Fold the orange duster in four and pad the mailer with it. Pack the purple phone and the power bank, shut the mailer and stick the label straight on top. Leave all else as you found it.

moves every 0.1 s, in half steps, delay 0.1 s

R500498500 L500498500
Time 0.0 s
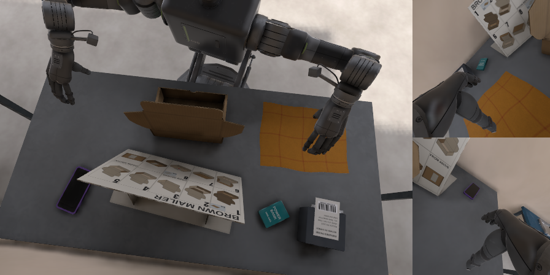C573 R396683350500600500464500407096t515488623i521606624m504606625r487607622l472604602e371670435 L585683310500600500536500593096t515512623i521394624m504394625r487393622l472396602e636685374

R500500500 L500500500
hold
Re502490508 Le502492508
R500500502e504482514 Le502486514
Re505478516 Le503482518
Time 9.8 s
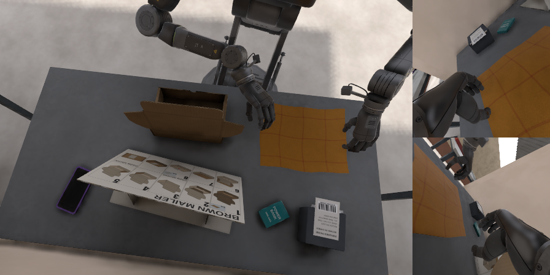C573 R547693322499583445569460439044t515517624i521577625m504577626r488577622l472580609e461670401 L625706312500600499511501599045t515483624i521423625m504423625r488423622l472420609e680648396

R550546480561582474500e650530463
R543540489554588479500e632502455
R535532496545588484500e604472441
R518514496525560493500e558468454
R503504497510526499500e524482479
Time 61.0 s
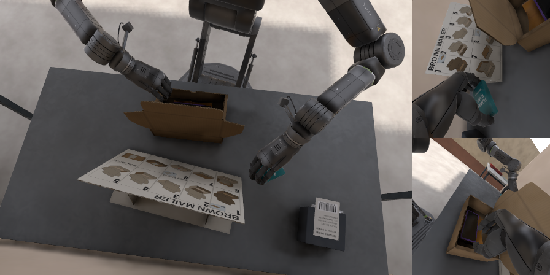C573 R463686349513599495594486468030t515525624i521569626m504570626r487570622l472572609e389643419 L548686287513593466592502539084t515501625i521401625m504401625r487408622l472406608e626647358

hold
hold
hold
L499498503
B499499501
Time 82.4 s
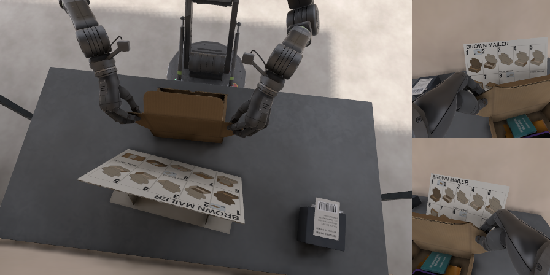C573 R450670319550583476473489404000t515541624i517553625m505553625r488553621l472551609e395649422 L521670310445583489497511599000t516461624i523449626m505448624r488448622l472452609e583666401

R506498517500550500500 L496498517500452500500
R508498517500552500500e529524490 L496498517500448500500
R512498514500552500500e536520481 L496496517500448500500
R512496513502552498500 L494496517502448500500r501507497
R512496511505548495500 L492496515506452503500
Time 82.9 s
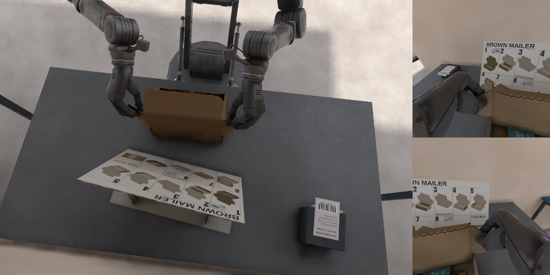C573 R451670322534583457433489426000t515541624i516553625m504553625r488553621l472550609e403656420 L520669313456583466453511588000t515461624i524450626m505447625r487446623l472452609e572673405

R512496511509544491500 L492496513511458507500e461492483
R511496509512540486500 L491496511514460510500e480476472
R513498508512538484500 L493498509516462512500e478476473
R513498506512538482500 L493498509514462514500e461486483
R513498506509538481500i503483492 L491498511514462516500e450492491
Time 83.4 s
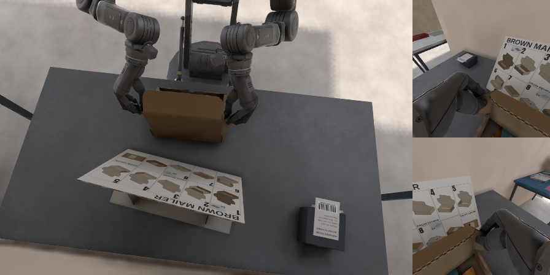C573 R453670323527584453411503454000t515541624i517553625m504553625r488553621l472550609e414658413 L519669315462584461425497566000t515461624i523450626m505447624r487446623l473452609e564670400

R513498506507538481500r500497499l500501500 L489496510512460516500e449492493
R515498506505538481500t503527487i502484493m500493496 L489496508511460519500
R515498506503538479500i499487494 L489498508509462519500
R517498504501538478500i497489495l501500500 L489498508507462519500
R517498506497534480500t502528487i496491496m500494497e529500488 L489500510503466520500
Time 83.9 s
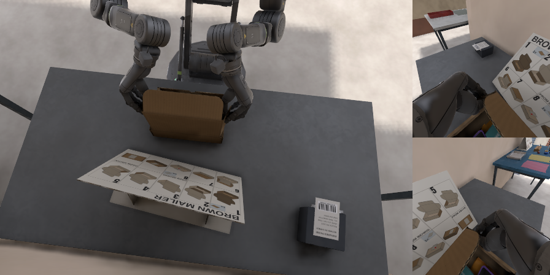C573 R455670324524581447403520486000t515540624i522553625m504553624r487553622l472551609e425660409 L516669317464582456409480537000t515462624i523450626m505448624r487447622l472452609e552669399

R515500510494528485500i498488495r501496498e516502496 L492500513496472517500
R513504518486518490500e503514510 L495502519488480514500
R512506527479510493500 L500506528479488511500t504472487l502500500
R511512535471502498500i499486494m501492497 L503512534471496510500
R511516537468500500500 L503514538467500509500
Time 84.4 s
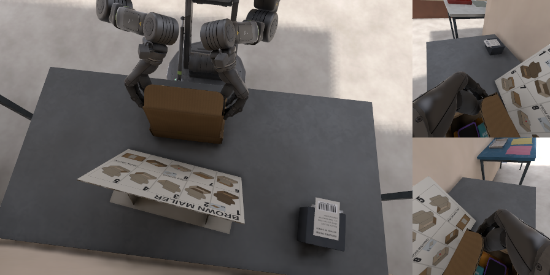C573 R457671328520571433403526498000t514540624i520553625m503555625r487554622l473551609e425664413 L516671321464572440407474525000t515462624i523450626m505448624r487447622l473452609e551675406

R511520539466498503500 L503518540465500507500
R511522539464498501500 L503520538465500507500e545546564
R511526537464496501500 L505522536465502507500e549540564
R511528535464496503500e487546566 L505524536463502509500e549536566
R511530533464498503500e500550573 L505526534463502509500
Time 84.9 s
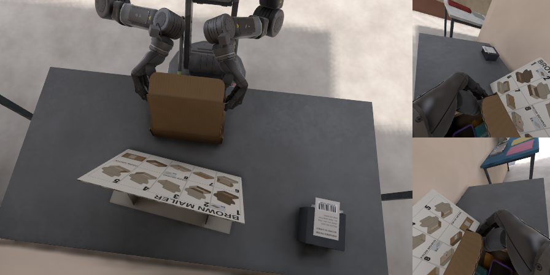C573 R458675337518549414402520491000t514540624i519553625m504554625r488554621l473551609e420675427 L517675330462549422408480533000t515462624i523450626m505448624r488447622l473452609e561686422

R511532533464498501500e506550576 L502528532465502507500
R510534531464498501500e509546578 L502530530465500507500
R508534527466496503500t505528487r500496498e512540575 L502532528465500507500
R507534523469494508500e511532569 L503530524466504503500
R503528520476490517500e504522560 L506526517470508490500
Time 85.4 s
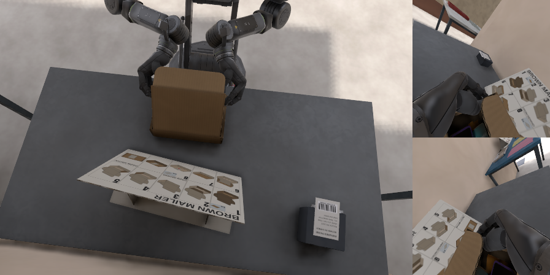C573 R459682343517522404402512486000t514540624i519553625m504554625r487554621l473551609e422685445 L518682336460523411408488538000t516462624i523450626m505448624r488448622l473453609e570691436

R502520512484490518500e499514540 L505516509480508487500
R501512506493494511500r501497499l499500500 L505508503489506491500t504471487i496517492l499499500
hold
hold
L502502500i499516493m500503499
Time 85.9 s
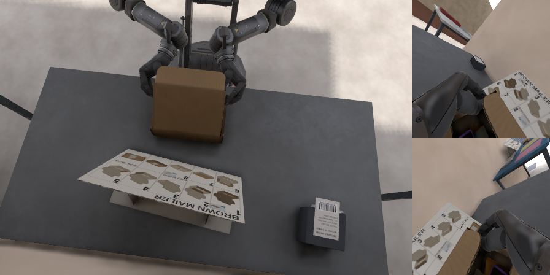C573 R459684345518517403402503482000t515540624i519553625m504553625r487553621l472550609e422687450 L518684338458516411409498542000t515462624i519449626m505449624r488450621l473452609e574691438

Lt503478491i500512495m500502499r501503499
Lt501492498i500504499m500501500r500501500
Lt500501500i501500500m500499500r500499500
Lt500501500i499499500r500499500l500499500
Lt500501500i500498500m500498500r500498500l500497500
Lt500501499i500496500m500497500r500497500l500497500
Lt500504499i500491500m500494500r500492500l500494500
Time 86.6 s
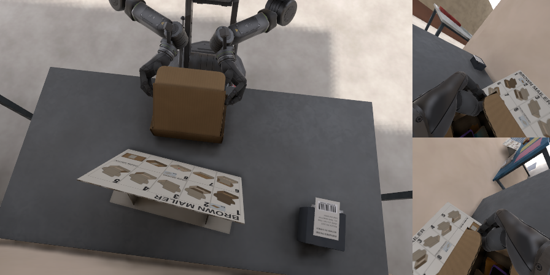C573 R459684345518517403402503482000t515540624i519553625m504554625r487553621l472550609e422687450 L518684338458517411409497542003t516466625i520449626m505446624r488447621l473449609e575691438

Rr500499500l501500500 Lt499510499i500485498m500488501r500489500l499485501
Li500481499m500489501l499486501
Lt500504500i501489499m499492501r500491500l500490500
Li501496501l501493500
Lt500499500i501501500
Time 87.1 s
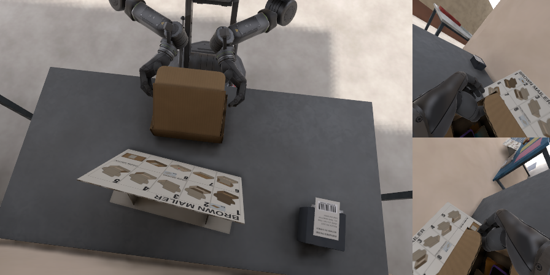C573 R459684345518517403402503482000t515540624i519553625m504554625r487553621l473550609e422687450 L518684338458517411409497542027t515474624i521431625m504434625r488434621l472433609e575691438

hold
Li500501500
hold
Lm500499500
L500498502
L502498518
L505500538
L508500555
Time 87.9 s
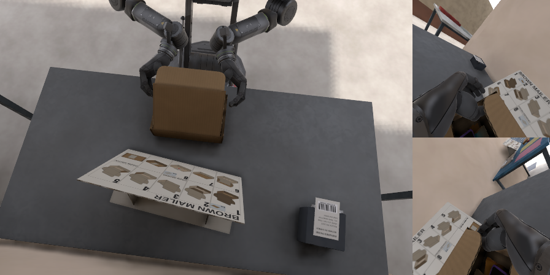C573 R459684345518517403402503482000t515540624i519553625m504553625r487553621l473550609e422687450 L518684339458517411409497542026t515474624i521433625m504432625r488432621l473430610e575691439

L511498565500500498500t500503500i500496500m500497500r500496500l500496500
L512494571503504494500t500509500i500491500m500491500r500490500l500490500e534498544
L513484569506508485500t500514500i500486500m500486500r500487500l501489500e545492536
L513464551510520468500t500514500i500487500m500487500r500487500l501489500e560482508
L510444531514532452500t500509500e569474476
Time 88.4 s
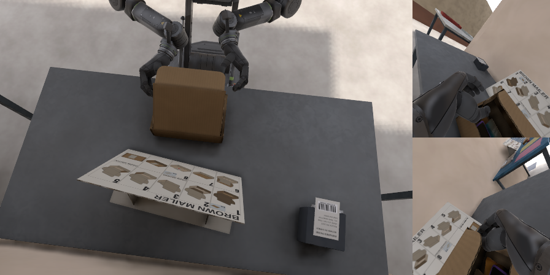C573 R459684345518517403402503482000t515540624i519553625m504554625r487553621l473550609e422687450 L521682357456523413411503546048t515484624i521421625m504421625r488421621l473420610e585690450

L497432510516540441500l499495499e559468442
L482426498514540438500e537466416
L462430487512540438500
L447436481512542438500l500499500
L432448475514544438500
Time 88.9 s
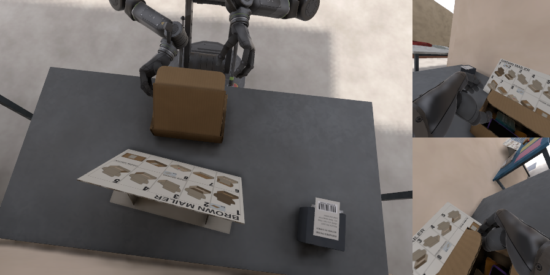C573 R459684345518517403402503482000t515540624i519553625m504554625r487553621l473550609e422687450 L517667359451557435441533574060t515491624i521416625m504416625r488415621l472413609e592682429

L425460470514544440500e450450374
L419472467516544439500e445442380
L419484469516546441500e441436393
L419494471516546441500e439434407
L426502474514546444500
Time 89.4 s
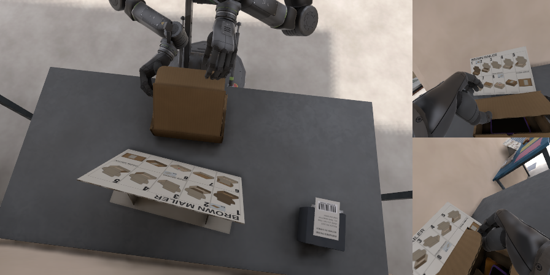C573 R459684345518517403402503482000t515540624i519553625m504554625r487553621l473550609e422687450 L498661352469586461494539592060t515491624i521416625m504416625r488415621l472413609e578668401

Rt503527488 L430504477512546442500
L441506482507542447500
L464502491503528465500
R502502500 L485500496
hold
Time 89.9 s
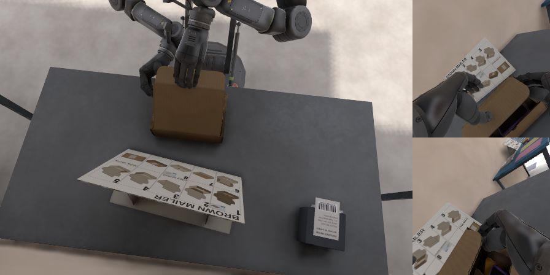C573 R459684345518517403402503482000t515540624i519553625m504553625r487553621l473550609e422687450 L486662348497597474537525589060t515491624i521416625m504416625r488415621l472413609e567656390

hold
hold
L502498500500500500500
L502500500
L500508498
L497518496
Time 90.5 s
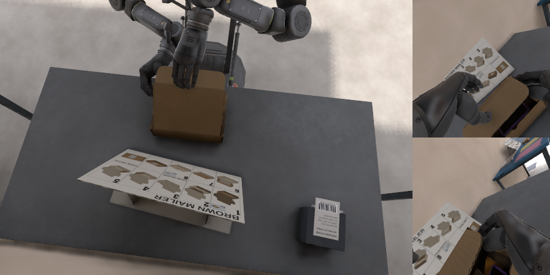C573 R459684345518517403402503482000t515540624i519553625m504553625r487553621l473550609e422687450 L486663348497597474537525589060t515491624i521416625m504416625r488415621l472413609e567657390

L498522498
L500518502
L500514502
L500512500
L500514500
